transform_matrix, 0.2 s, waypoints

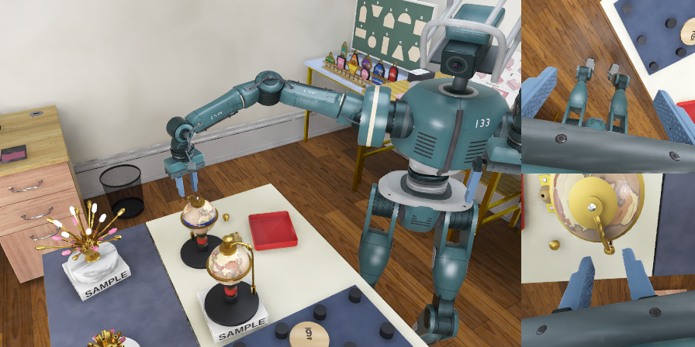R 290 -730 1000, -1 0 -100, 80 -60 0, 33. L 479 44 1256, 0 0 -100, 0 -100 0, 110. Base. Camera 1189 -229 1723, -80 -24 -55, -28 96 -1
right matrix: 0.596 0.803 -0.005 0.290 0.803 -0.596 -0.002 -0.730 -0.005 -0.003 -1.000 1.000; gripper: 0.033
left matrix: 1.000 0.000 0.001 0.479 0.000 -1.000 0.000 0.044 0.001 0.000 -1.000 1.256; gripper: 0.110
base: 0.000 0.000 0.000

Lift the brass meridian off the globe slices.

right matrix: 0.582 0.813 -0.005 0.291 0.813 -0.582 -0.002 -0.729 -0.005 -0.003 -1.000 0.993; gripper: 0.027
left matrix: 1.000 0.000 0.000 0.479 0.000 -1.000 0.000 0.044 0.000 0.000 -1.000 1.256
